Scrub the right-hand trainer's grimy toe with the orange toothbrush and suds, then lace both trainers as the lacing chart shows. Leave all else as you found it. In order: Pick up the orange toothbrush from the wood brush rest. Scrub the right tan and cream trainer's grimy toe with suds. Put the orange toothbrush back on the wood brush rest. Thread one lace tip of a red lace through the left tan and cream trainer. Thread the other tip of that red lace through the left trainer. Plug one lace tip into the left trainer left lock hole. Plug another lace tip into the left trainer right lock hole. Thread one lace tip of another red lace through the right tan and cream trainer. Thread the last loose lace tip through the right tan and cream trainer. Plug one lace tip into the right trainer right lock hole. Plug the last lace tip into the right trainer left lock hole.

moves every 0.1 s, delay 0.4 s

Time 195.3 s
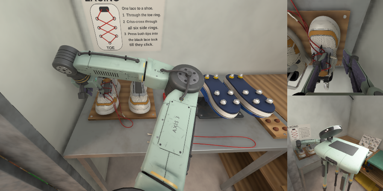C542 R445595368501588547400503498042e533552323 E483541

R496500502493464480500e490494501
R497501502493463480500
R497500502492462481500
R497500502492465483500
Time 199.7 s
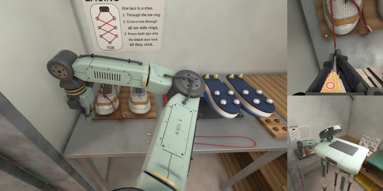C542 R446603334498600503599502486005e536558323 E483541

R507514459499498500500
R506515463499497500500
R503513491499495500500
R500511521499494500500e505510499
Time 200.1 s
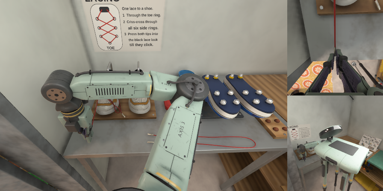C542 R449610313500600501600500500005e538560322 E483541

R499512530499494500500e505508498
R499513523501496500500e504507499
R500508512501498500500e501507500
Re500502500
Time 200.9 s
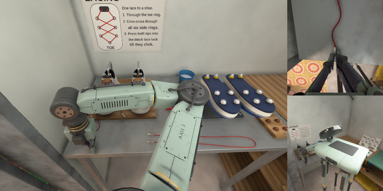C542 R451620310500600500599500512005e541567322 E483541

R500499500500500500506
R500500500
hold
R500496500500505500524
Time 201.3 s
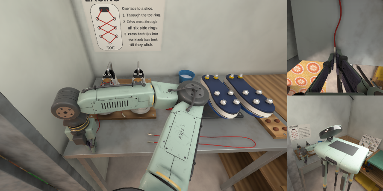C542 R451621310500600500599500512005e541567322 E483541

R500488501500514500500
R500487503500525500500
R499493504500536500500e500484497
R499499505500542500500
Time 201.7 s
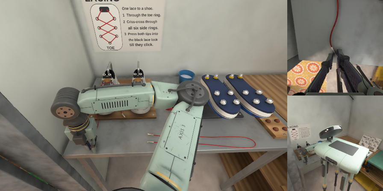C542 R451621310500600500599500512012e541567322 E483541

R500500505500544500500
R499500504500545500500e501486497
R499500504500544500500e500484496
R500500505500545500500e499486496
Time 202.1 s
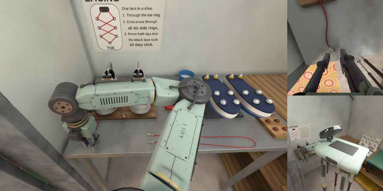C542 R451617311500600500597500476034e541562321 E483541

R500500505500544500500e500487496
R499499505500544500500e500485496
R500500504500544500500e500485495
R500500504500544500500e500485495
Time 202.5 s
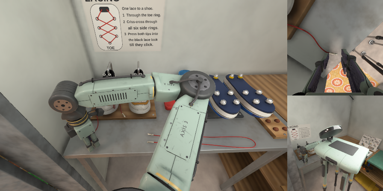C542 R451617313500600500562500422036e541556320 E483541

R499500505500544500500e499489497
R499499505500545500500e500502501
R499500504500544500500e500504502
R500500505500545500500e501494498
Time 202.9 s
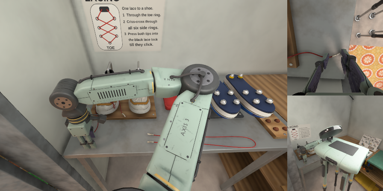C542 R451616315500600500502500400036e541550318 E483541

R500500505500544500500e501500500
R500500504500544500500e501506502
R499500504500544500500e499498500
R499500504500535500500e499491497
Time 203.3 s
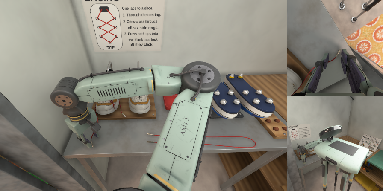C542 R450616317500600500440500420036e540548318 E483541

R500500502500518500500
hold
R500500500
hold
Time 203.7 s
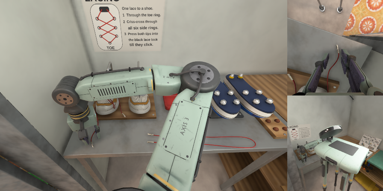C542 R450617319500600500404500473036e540548318 E483541

R498501499500493500482
R496502498500482500500
R494502498500474500500
R493503497500471500500e495510507
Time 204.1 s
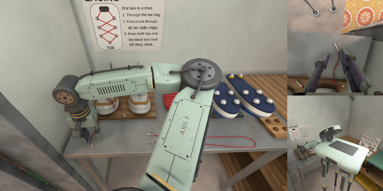C542 R450616320500600500401500489036e540546317 E483541

R495504498500478500500e496506505
R498506499500490500500
R500508499
R500509499
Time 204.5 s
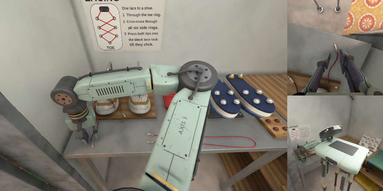C542 R449617319500600500404500472029e539549319 E483541

R500507500500500500482
hold
hold
R500502500500500500500
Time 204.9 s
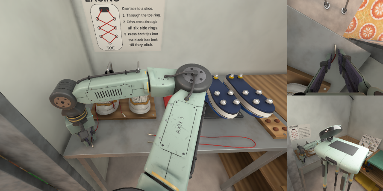C542 R447620318500600500414500449018e537552321 E483541

hold
hold
hold
hold
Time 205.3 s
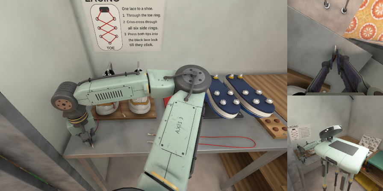C542 R447621318500600500414500448010e537553321 E483541

hold
hold
R500484503500499500500
R499468508500497500500
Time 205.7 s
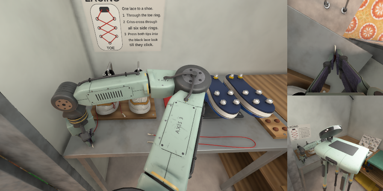C542 R447621318500600500414500448005e537553321 E483541

R497461521500490500500e498488497
R495462535500482500500e493491500
R494464543500477500500
R494466546501475500500
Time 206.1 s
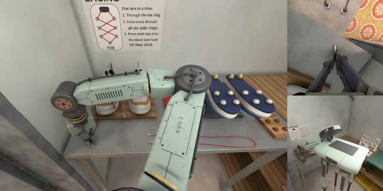C542 R447619319500600500415500448005e538552320 E483541

R495467549503472501500
R497470550505471502500e489499504
R501476550509470505500e499501501
R505480551514468507500e509508499
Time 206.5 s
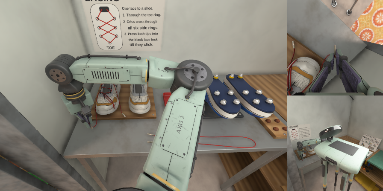C542 R445603331499600499429499430005e535548321 E483541

R511485551518468509500e522515495
R515490550521469510500e529520492
R520499537520478509500
R522508522517487508500
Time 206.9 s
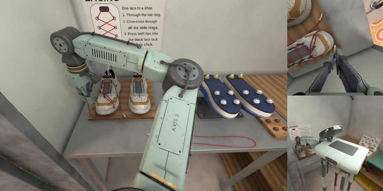C542 R444590353495600505464503407005e531549323 E483541

R514513512510494506500
R504513507
R499509503
R499503501
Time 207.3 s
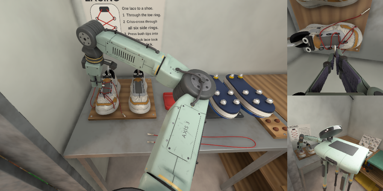C542 R449585371478595523501523403005e542557320 E483541

hold
hold
hold
R503501500
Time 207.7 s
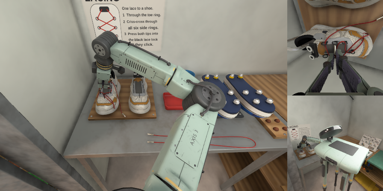C542 R454591375470590531506535406005e549564317 E483541

R506501501
R507502502
R507502502500500500510
R504501501500500500504
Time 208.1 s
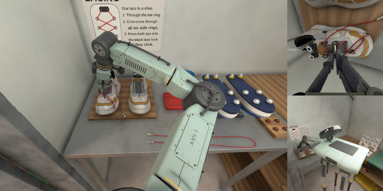C542 R454591375470590531506535406005e549564317 E483541

R502499499501499500540
R504492497504492496538e504492496
R507487495507484491500e504486495
R507490495512474485500e502487496
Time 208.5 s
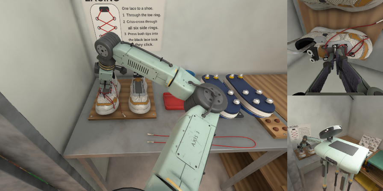C542 R456591376470590532506535406005e550565316 E483541

R505497497515466480500e501490497
R505501499515463478500e499489498
R505501499515461476500e499489498
R505501499513462475500e499489498
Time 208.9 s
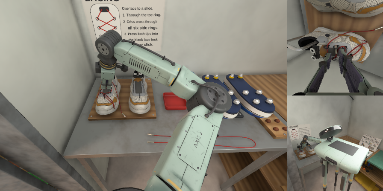C542 R458589375471590533515538409022e552562315 E483541

R505501499512462474500e500488497
R505501498511462474500e499487497
R505500499510465475500e500487496
R503501499506478484500
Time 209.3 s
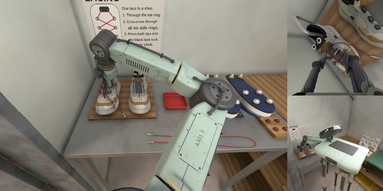C542 R461588374481589540573541445048e552558314 E483541

R501500500502492494500
hold
hold
R498507502
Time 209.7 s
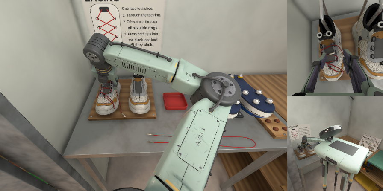C542 R463588373490587547599511499048e551553312 E483541

R496514504
R496515505
R499511505
R503505503500499502500
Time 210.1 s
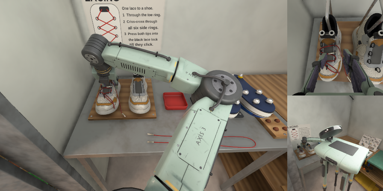C542 R463588373492587548600506506048e551552312 E483541

R506502502500498503500
R508502502
R509502502500501499500
R510501502500503495500
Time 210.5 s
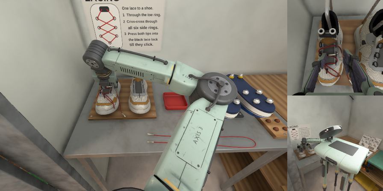C542 R462593375492587548600506506048e550554314 E483541

R509498500500505492500
R505490495500503495500e494483499
R500482490500500500500
R500486491500499502500
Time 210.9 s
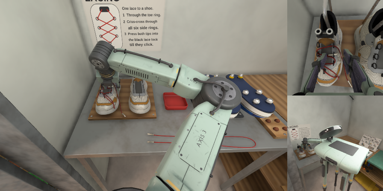C542 R464594376488587548599509508048e553557312 E483541

R500495497
hold
hold
R501500500500513509474
